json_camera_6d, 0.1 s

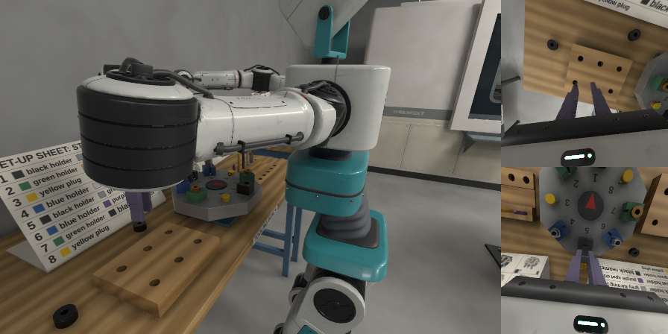R -235 -49 932, -2 94 35, -40 31 -86, 16. L -232 93 541, -2 94 35, 2 -35 94, 30. Base. Camera 472, 2 -94 -35
{"right": {"position": [-0.235, -0.049, 0.932], "rotation": [0.915, 0.161, -0.370, -0.403, 0.314, -0.860], "gripper": 0.016}, "left": {"position": [-0.232, 0.093, 0.541], "rotation": [-1.000, -0.023, 0.010, 0.018, -0.349, 0.937], "gripper": 0.030}, "base": [0.000, 0.000, 0.000]}

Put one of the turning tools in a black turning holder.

{"right": {"position": [-0.234, -0.043, 0.935], "rotation": [0.911, 0.164, -0.377, -0.411, 0.313, -0.856], "gripper": 0.000}, "left": {"position": [-0.232, 0.093, 0.541], "rotation": [-1.000, -0.023, 0.010, 0.018, -0.350, 0.937], "gripper": 0.030}, "base": [0.000, 0.000, 0.000]}
